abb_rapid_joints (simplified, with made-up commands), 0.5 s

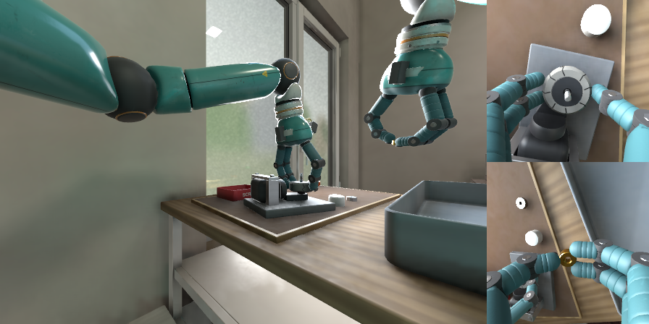R joints 120 79 -56 114 92 -97 -146, 540 -215 142, 30 1 -95, -84 -48 -27, 9, tips 0 -16 129, 12 10 131, -12 10 130. L joints 122 32 -60 72 -98 91 -77, 611 -58 65, 13 -18 -97, -79 -61 1, 49, tips 0 34 146, 12 -33 147, -12 -33 147. Torso joints 252. Base. Head 8 0. Camera 173 13 112, 99 14 0, 14 -99 0
T_ROB_R: MoveAbsJ [119.9,79.5,-56.4,114.0,91.7,-96.9,-145.6], v10, fine, tool0;
T_ROB_R: g_MoveTo 9.2;
T_ROB_R: Set_thumb [0.0,-16.2,129.4];
T_ROB_R: Set_index [11.5,10.1,130.7];
T_ROB_R: Set_middle [-11.5,10.3,130.5];
T_ROB_L: MoveAbsJ [122.2,32.4,-60.3,72.4,-98.0,91.4,-76.9], v10, fine, tool0;
T_ROB_L: g_MoveTo 49.4;
T_ROB_L: Set_thumb [0.0,33.7,145.8];
T_ROB_L: Set_index [11.5,-32.9,146.6];
T_ROB_L: Set_middle [-11.5,-32.7,146.5];
Set_torso [252.4];
Set_base [0.0,0.0,0.0];
Set_head [8.0,0.1];

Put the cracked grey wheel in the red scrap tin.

T_ROB_R: g_MoveTo 6.4;
T_ROB_R: Set_thumb [0.0,-15.2,129.2];
T_ROB_R: Set_index [11.5,9.1,130.3];
T_ROB_R: Set_middle [-11.5,9.0,130.0];
T_ROB_L: MoveAbsJ [123.2,32.5,-59.9,72.1,-97.4,92.2,-77.0], v20, fine, tool0;
T_ROB_L: g_MoveTo 30.7;
T_ROB_L: Set_thumb [0.0,19.5,142.4];
T_ROB_L: Set_index [11.5,-23.0,145.2];
T_ROB_L: Set_middle [-11.5,-22.9,145.2];
Set_base [0.0,0.1,0.0];
